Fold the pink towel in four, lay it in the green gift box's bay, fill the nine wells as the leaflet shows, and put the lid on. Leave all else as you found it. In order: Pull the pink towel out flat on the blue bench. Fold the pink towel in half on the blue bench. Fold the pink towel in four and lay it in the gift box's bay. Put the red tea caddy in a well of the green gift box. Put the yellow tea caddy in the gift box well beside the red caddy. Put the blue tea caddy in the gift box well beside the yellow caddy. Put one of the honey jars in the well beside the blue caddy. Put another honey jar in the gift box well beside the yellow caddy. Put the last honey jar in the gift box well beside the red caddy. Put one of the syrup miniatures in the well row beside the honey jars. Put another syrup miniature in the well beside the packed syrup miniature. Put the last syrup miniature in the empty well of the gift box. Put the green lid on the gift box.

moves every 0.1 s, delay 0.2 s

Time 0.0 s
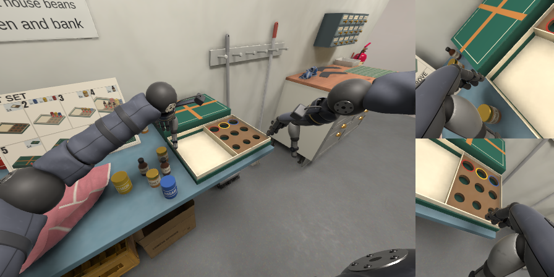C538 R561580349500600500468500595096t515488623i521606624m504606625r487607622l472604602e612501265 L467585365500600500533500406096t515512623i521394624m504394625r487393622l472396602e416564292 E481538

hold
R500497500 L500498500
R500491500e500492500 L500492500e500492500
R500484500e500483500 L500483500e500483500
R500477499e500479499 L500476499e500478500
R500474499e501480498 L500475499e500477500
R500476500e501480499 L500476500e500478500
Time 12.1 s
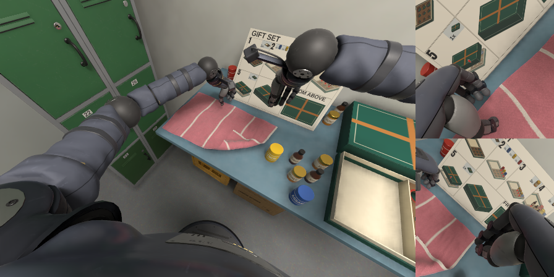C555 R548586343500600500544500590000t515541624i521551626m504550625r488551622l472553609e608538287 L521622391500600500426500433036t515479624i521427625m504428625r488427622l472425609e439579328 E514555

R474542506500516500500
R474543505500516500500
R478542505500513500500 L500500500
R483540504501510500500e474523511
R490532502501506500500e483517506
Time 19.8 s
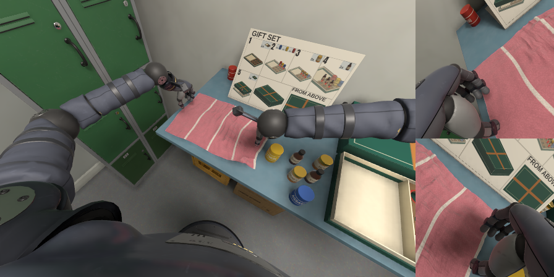C555 R551622337500600500555500584046t515517624i521577625m504577625r488577621l473579609e608544288 L475621387501600500445501417044t515483624i521424625m504424625r488423622l472421609e401577314 E514555

R493508499500499500500 L501509499500497500500
R485517499500497500500 L503520496500494500500
R484522499500497500500 L503524496499495500500
R487523499500498500500 L502521498500497500500
R493519500500499500500e491511506 L501517499500498500500
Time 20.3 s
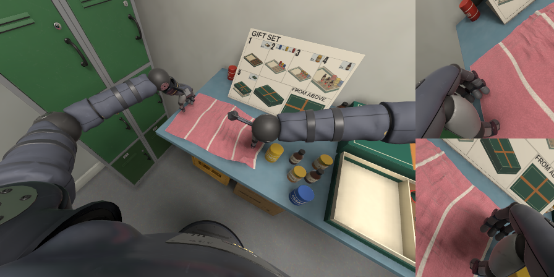C555 R546628336500600500552500585046t515517624i521577625m504577625r488577621l473579609e604548291 L476628386501600500450500413044t515483624i521424625m504424625r488423622l472421609e402580313 E514555

R498514499e496504503 L500512499
R500507499e499501501 L500507499
Re500502500
hold
Rm501499501 Lm500499500
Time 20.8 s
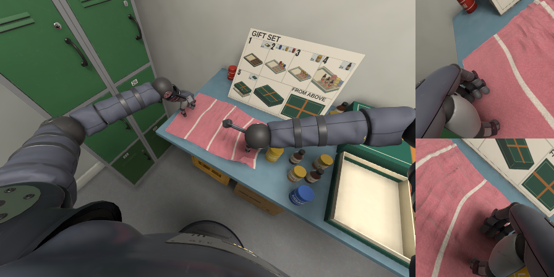C555 R544633337500600500551500586045t515517624i521577625m504577625r488577621l473579609e602551293 L476633386501600500452501413044t515483624i521424625m504424625r488423622l472421609e403583313 E514555

Rt501502501i500498501m501498501r500498500l500497500 Lt500497500i500502500m500502500r500503500l500502500
Rt501505500i500496500m500496500r500495500l500495500 L500502500t500495500i500505500m500504500r500505500l500505500
R500502500i500495500m500495500l500495500 L500501500r500505500
Rt500505500i500494500m500495500r500496500l500495500 Lt500495500i500504500m500504500r500505500l500505500
Rt500504500i500495500m500495500r500496500l500495500 L500502501t500496500i500504500m500504500r500505500l500505500
Rt500504500i500495500m500495500r500496500l500495500 Lt500496500i500504500m500504500r500505500l500505500
